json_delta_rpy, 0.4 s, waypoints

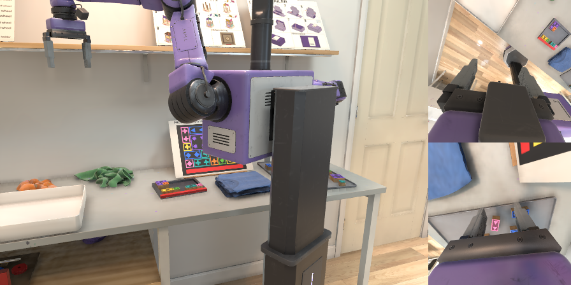R 374 -479 87, 0 1 -100, 86 -51 -1, 60. L 442 408 539, 0 0 -100, 0 -100 0, 94. Base. Camera -539 753 526, 70 -67 -23, -69 -72 0

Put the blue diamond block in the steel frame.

{"right": {"position": {"x": 23.4, "y": -62.4, "z": -23.9}, "rotation": {"roll": -0.2, "pitch": -0.2, "yaw": -0.8}}, "left": {"position": {"x": 0.4, "y": 0.1, "z": -0.2}}}
